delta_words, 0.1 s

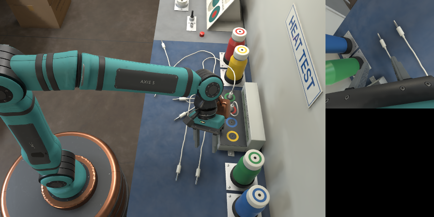R 138 812 390, 6 87 -50, -83 32 46, 55. Camera 906, -1 83 56, 100 1 0

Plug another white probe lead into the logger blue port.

R left 16 down 22 near 42 tipaway 6 ccw 14 tipleft 15
